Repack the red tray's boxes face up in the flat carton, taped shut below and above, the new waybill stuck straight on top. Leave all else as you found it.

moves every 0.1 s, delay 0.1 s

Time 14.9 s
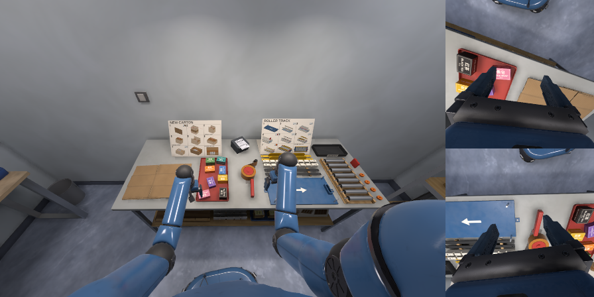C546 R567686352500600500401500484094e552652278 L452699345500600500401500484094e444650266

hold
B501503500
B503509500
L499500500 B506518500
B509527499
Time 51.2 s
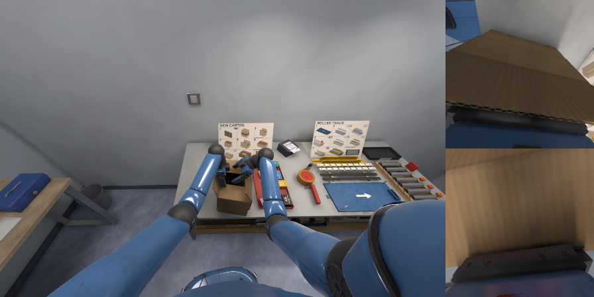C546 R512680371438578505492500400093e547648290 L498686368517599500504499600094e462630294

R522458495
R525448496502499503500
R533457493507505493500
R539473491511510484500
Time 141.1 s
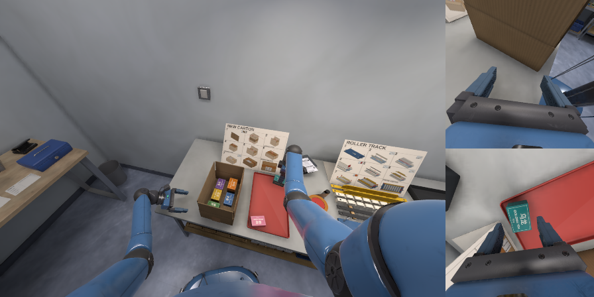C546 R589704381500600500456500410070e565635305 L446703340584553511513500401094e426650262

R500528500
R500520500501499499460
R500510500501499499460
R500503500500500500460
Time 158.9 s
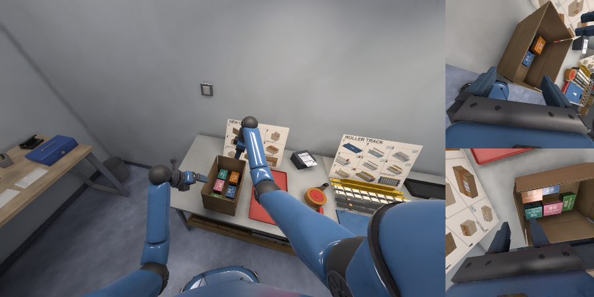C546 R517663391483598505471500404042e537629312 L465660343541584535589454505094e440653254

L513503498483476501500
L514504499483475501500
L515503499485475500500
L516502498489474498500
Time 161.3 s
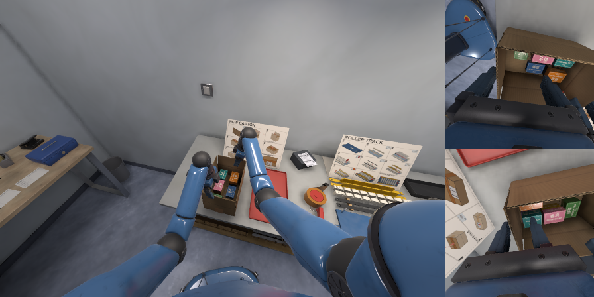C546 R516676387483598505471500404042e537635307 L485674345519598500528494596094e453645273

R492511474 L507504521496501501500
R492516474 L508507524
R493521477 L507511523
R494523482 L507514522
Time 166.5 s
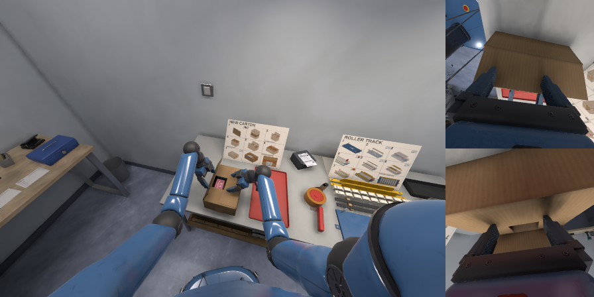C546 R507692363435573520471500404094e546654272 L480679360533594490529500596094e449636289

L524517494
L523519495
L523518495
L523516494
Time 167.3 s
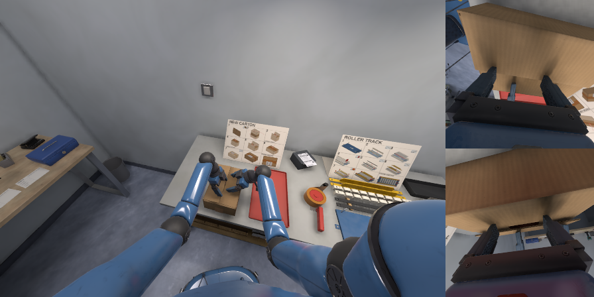C546 R506692363435573520471500404094e546654272 L496692355532594490529500596094e455638285

L504510500
L503508500
hold
hold
R510499497
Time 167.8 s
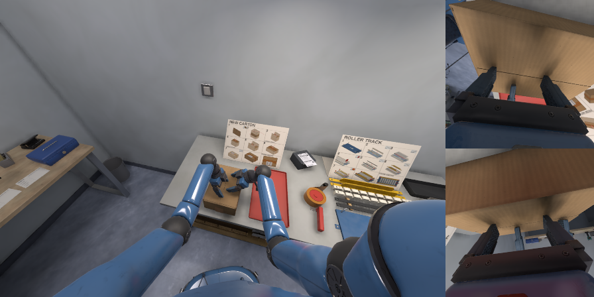C546 R506692364435573520471500404094e546654273 L497693355532594490529500596094e456638285

R520489494498502498500
R537485493498509498500
R551487493498516499500
R558494491497521499500
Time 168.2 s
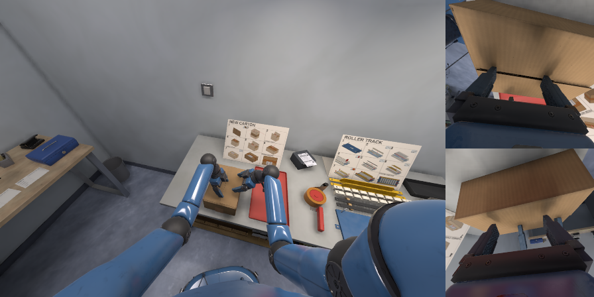C546 R518687360438575524462499408094e548655269 L497693355533594490529500596094e456638284

R561498491496523498500
R562501490495523498500
R562503490496523498500
R562504489496524497500
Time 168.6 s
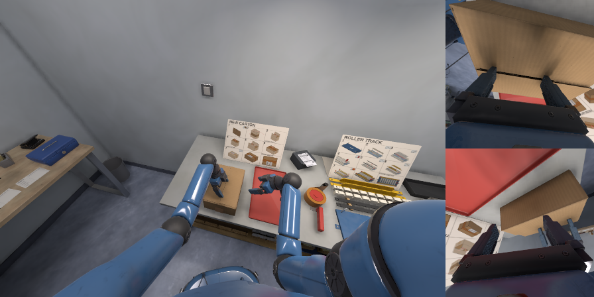C546 R544686355451578539433495426094e549656259 L497693355532594490529500596094e456638285

R562505488495524497500
R563507487495524496500
R563509486494525496500
R562510484494525496500
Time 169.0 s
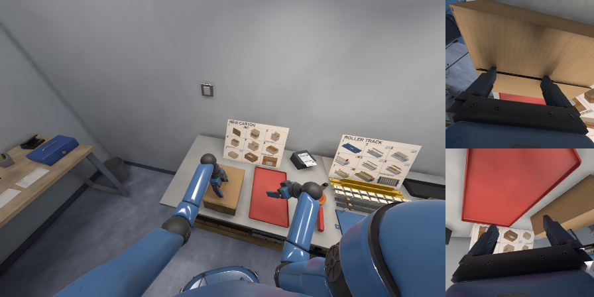C546 R571688349470582548411495454094e549657254 L497693355532594490529500596094e456638285

R561511483495524496464
R560512482495524497500
R560514481495524498500
R559517479495524498500
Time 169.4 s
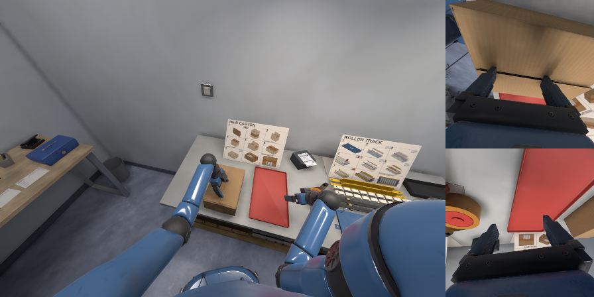C546 R596692340491587549401496489094e550657253 L497693355532594490529500596094e456638285

R558518477495523498500
R555519477496522498500
R551518479496521498500
R541515482496517499500
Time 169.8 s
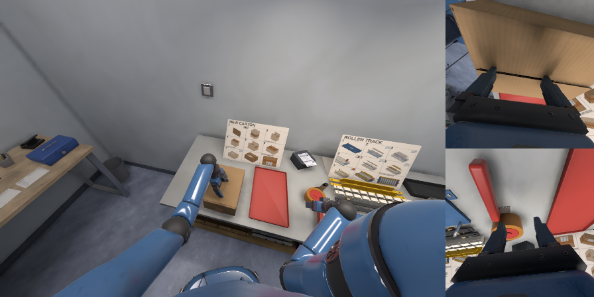C546 R620699330508590544403498523058e553657255 L497693355532594490529500596094e456638284

R531511487497513499500
R518506494499507499500
hold
hold
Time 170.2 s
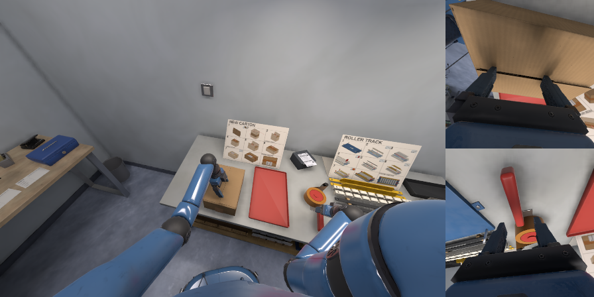C546 R631703325516591539407499538058e557656256 L497693355532594490529500596094e456638284

hold
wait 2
R502502502
R502503503
hold
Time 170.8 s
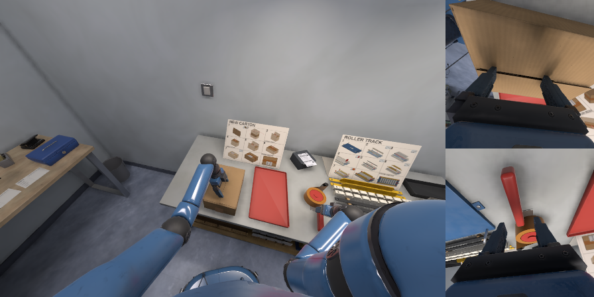C546 R631703325516591539407500538058e557656256 L497693355532594490529500596094e456638285

hold
R504519507499502500500
R507536513499503500500
R507537515
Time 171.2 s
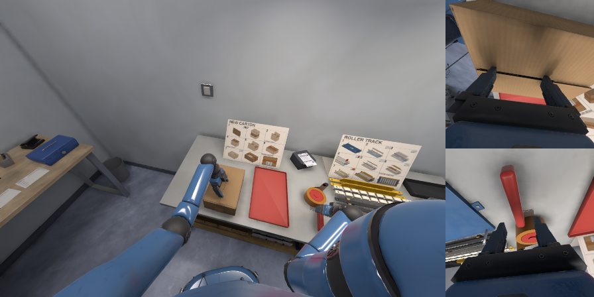C546 R632706326516591539408500539058e558656257 L497693355532594490529500596094e456638285

R506530513500501500460
R504517508500500500460
R501506503500500500460
R501501502500500500460
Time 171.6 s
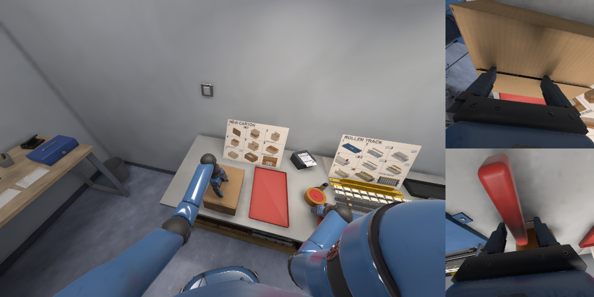C546 R634718331517591538408500540052e561655260 L497693355532594490529500596094e456638284

R500501502500500500462
hold
R501499501
R500487502
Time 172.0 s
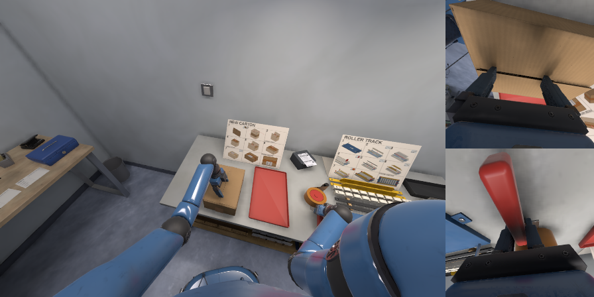C546 R634718331517591538408500540026e561655261 L497693355532594490529500596094e456638285

R496472504500501501500
R481464511499503505500
R464463518498505509500
R453469523498507512500
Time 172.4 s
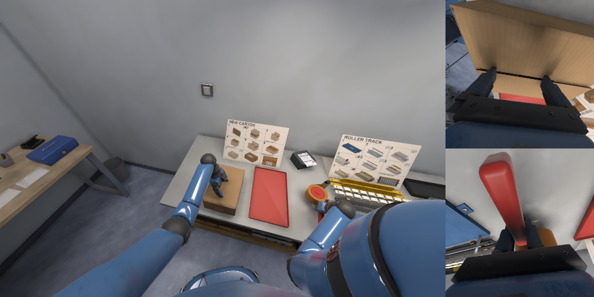C546 R630708332515592536409498542026e560655260 L497693355532594490529500596094e456638284

R448477527497508514500
R446480529497508515500
R446480530497508516500
R447479531497509516500
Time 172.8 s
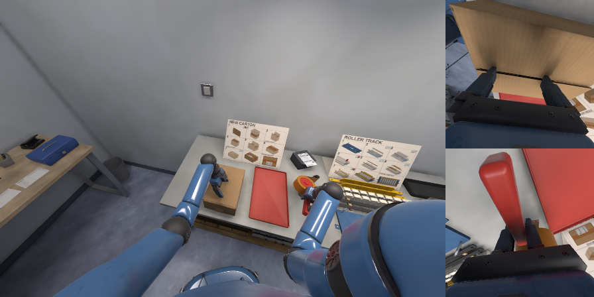C546 R608697342500596530417484553026e559655264 L497693355532594490529500596094e456638284

R448478532497509516500
R448478533498509517500
R448478534497509517500
R448478534497509517500
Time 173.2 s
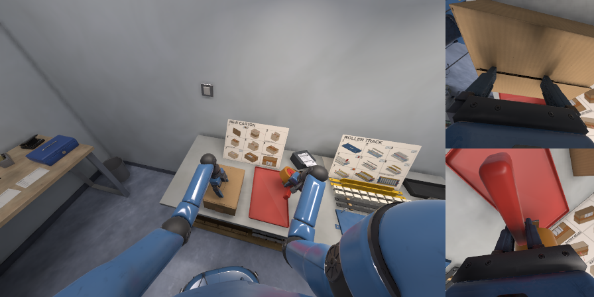C546 R585688355481595525431469565026e559653273 L497693355532594490529500596094e456638284

R448477535498508518500
R449478535498509519500
R451478536497509518500
R452479536497509518500
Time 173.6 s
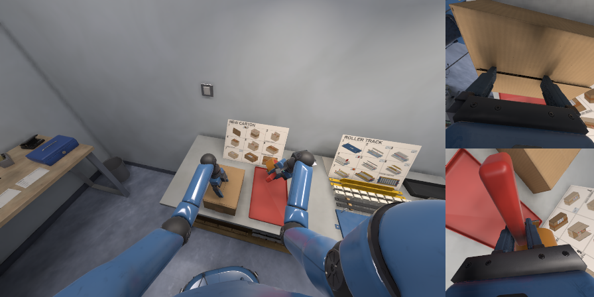C546 R562679369460589524450457576026e559649284 L497693355532594490529500596094e456638284

R454479535498509518500
R456480534497510519500
R457481534495511519500
R458482532493512519500
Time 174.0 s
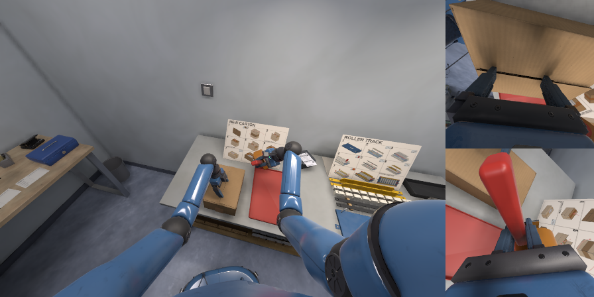C546 R542670384440576525474452584026e558644294 L497693355532594490529500596094e456638284

R460483530492512519500
R461484529490512519500
R463486528489512518500
R467490526490512518500
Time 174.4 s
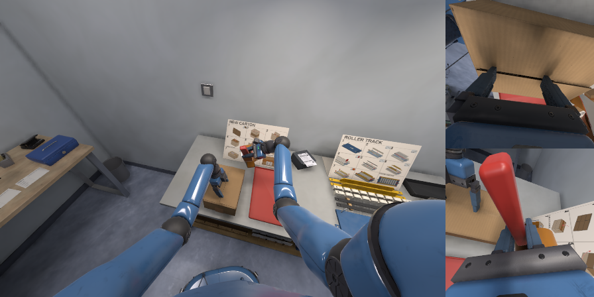C546 R523663396425561527502461592026e555639303 L497693355532594490529500596094e456638284

R471493524490512517500
R478496519492510514500
R485498515494508510500
R492500509497505506500
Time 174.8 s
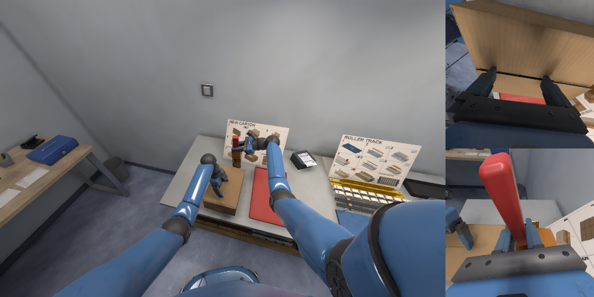C546 R510660405417546531524479595026e552635308 L497693355533594490529500596094e456638284

hold
hold
hold
hold
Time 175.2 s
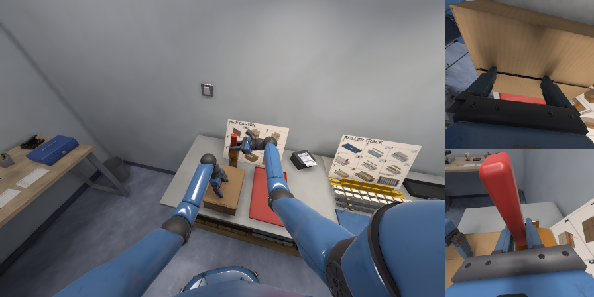C546 R508660407416542534529483594026e551635308 L497693355532594490529500596094e456638284

R500500497497499501500
R498501491495499502500
R497502490495500502500
R497502491496500502500
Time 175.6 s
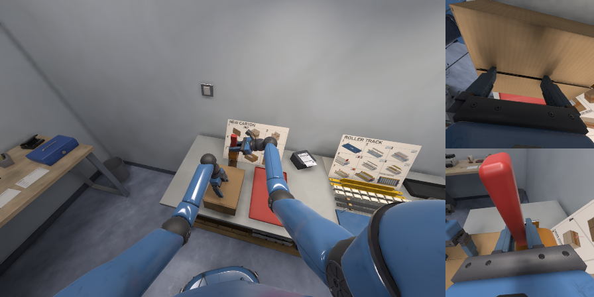C546 R507660405415543531529489595026e551635308 L497693355533594490529500596094e456638284

R499501496
hold
hold
R500500496
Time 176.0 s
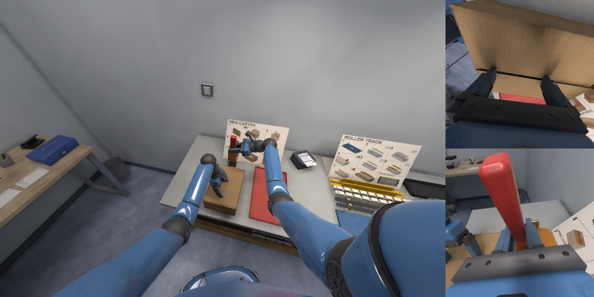C546 R506660403415542531529489595026e551637305 L497693355532594490529500596094e456638284

R499497493
R499494494
R499490497
R500488498
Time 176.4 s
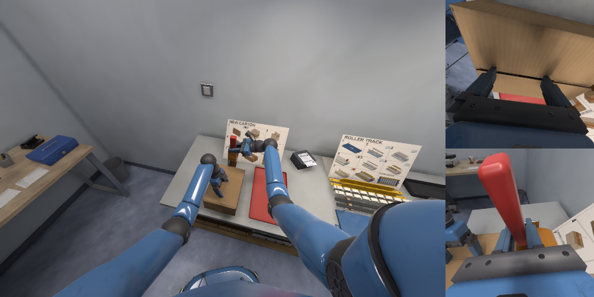C546 R506658401415542532529486595026e550639303 L497693354532594490529500596094e456638284

R500486499
R500485499
R500485499
R501485502
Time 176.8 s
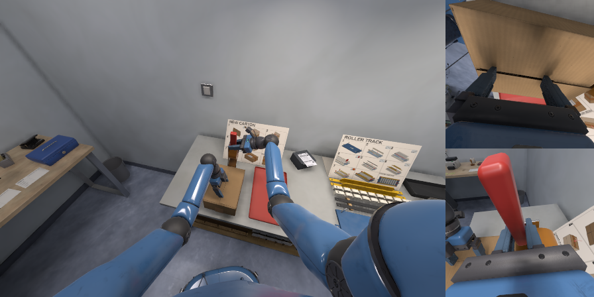C546 R506651401415542532529487595026e550638304 L497693354532594490529500596094e456638284

R502486506
R502488504
R501490499
R498496492502500500500
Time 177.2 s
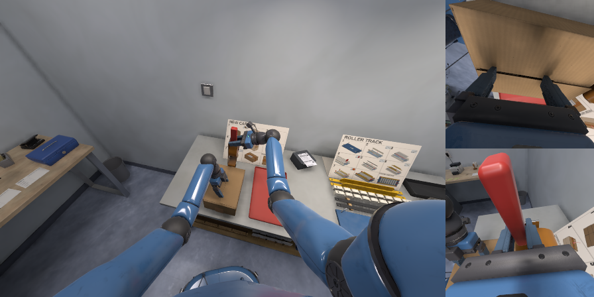C546 R506645402414542530529492595026e551636307 L497693355533594490529500596094e456638284

R496502485503500500500
R495504480503500499500
R494504479502500499500 L502506500
R496503488502500500500 L502500500
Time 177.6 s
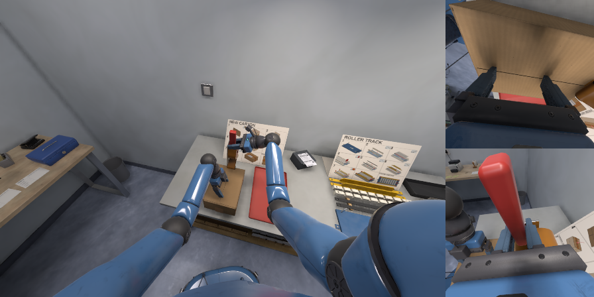C546 R504645395415542532529487595026e550641301 L497693355532594490529500596094e456638284

L500493502
R500503501500499500500 L490491510498500494500
L479494518497500489500
L472497520496500487500
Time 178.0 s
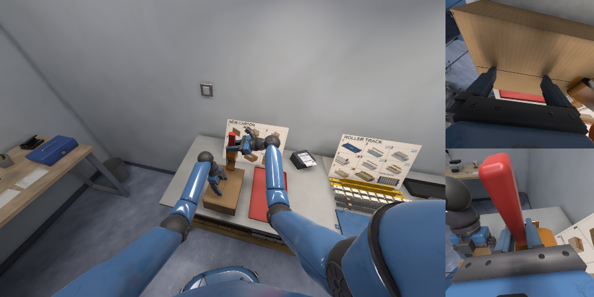C546 R503645392415541532529486595026e548643297 L494691357538592488529500596094e454637285

L473498520496500487500
L482503514498500492500
L492508507
L498511502
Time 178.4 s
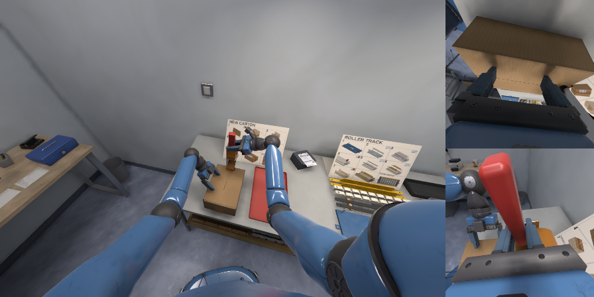C546 R503645392415542532529486595026e549643297 L486691364551585484529500596094e447631294

L500511500
hold
L500511500
hold
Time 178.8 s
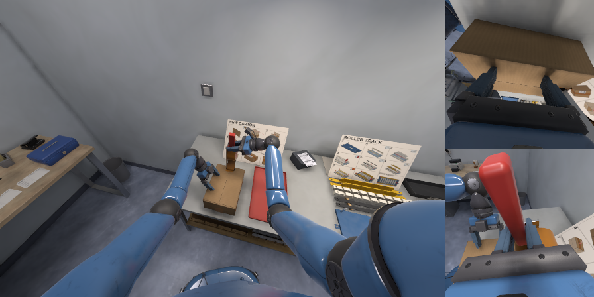C546 R503645393415541532529486595026e549643298 L485693365551585484530500596093e446629297

L500510499
hold
hold
R494504483505501498500
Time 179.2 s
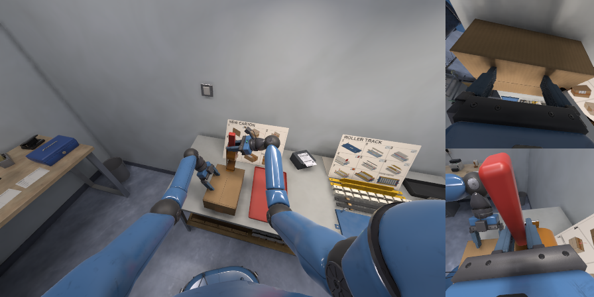C546 R503645392415542532529486595026e549643298 L485692365551585484530500596093e446629297

R487504461510502497500
R481505441513501496500
R477507431514500495500
R474509425515499495500
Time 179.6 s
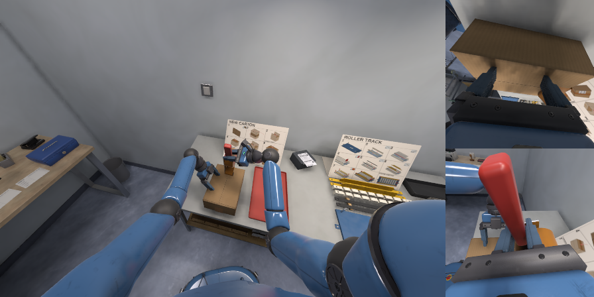C546 R497646373418540541530468590026e546652280 L485692365551585484530500596093e446629297

R474511423515499495500
R474514423515499495500
R475515425514499495500
R478516433512499495500
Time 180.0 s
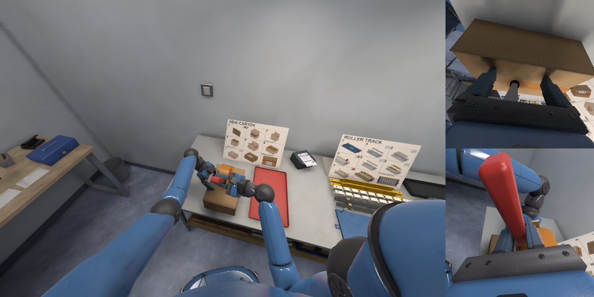C546 R486650339422534552526442577026e548657241 L485692365551584484530500596093e447629297

R480516441511499496500
R483516450509499497500
R487514461506499497500
R489513468504499498500
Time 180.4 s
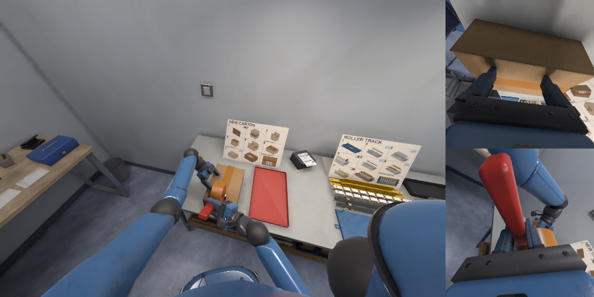C546 R478655314424528559521425563026e567648217 L485692365551585484530500596093e446629297

R491509476503499499500
R493505482501499499500
R494505488
R495507493499500500500
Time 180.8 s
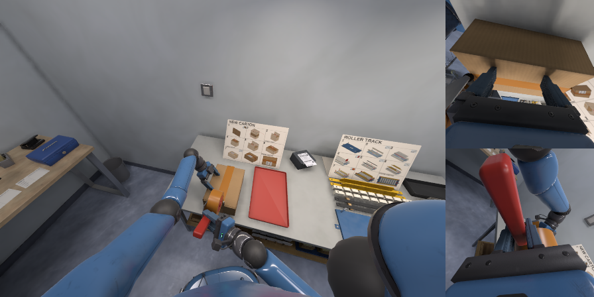C546 R475657304424526560519421558026e582644220 L485692365551585484530500596093e446629297

R498508499
R500506505
R502506509
R503506512501500499500
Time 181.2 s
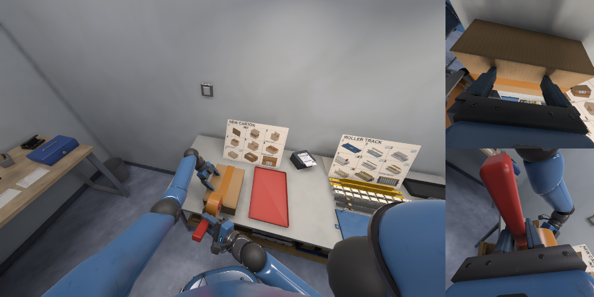C546 R475660303424526559519422560026e584644222 L485692365551585484530500596093e447629297

R502504512
R501507509
R501510508
R501511507
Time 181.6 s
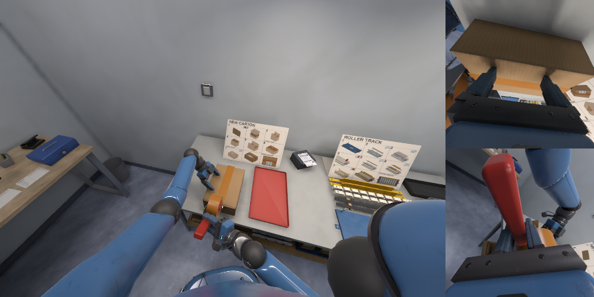C546 R475664304423528558520424562026e582644220 L485692365551585484530500596093e447629297

R501512507
R502512508
R503506512501501500500
R504499517496501501500
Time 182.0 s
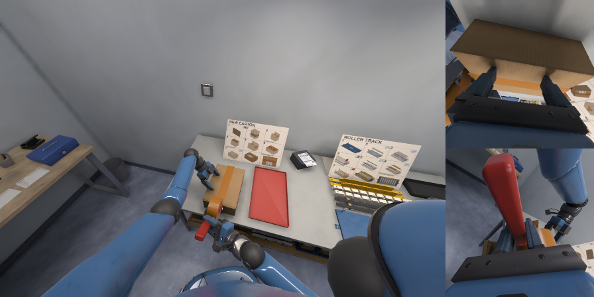C546 R475670304423528558520425563026e581645220 L485692365551585484530500596093e447629297

R505494519494500502500
R505492520492500503500
R507487526487501505500
R507483527486501505500
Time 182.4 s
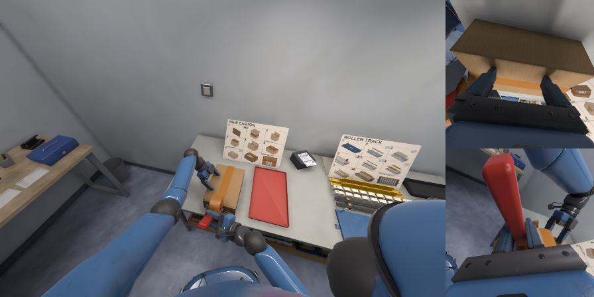C546 R477668310421534552523438575026e572647216 L485692365551585484530500596093e446629297

R505487517492501503500
R501493507498501501500
R500497502500501500500
hold
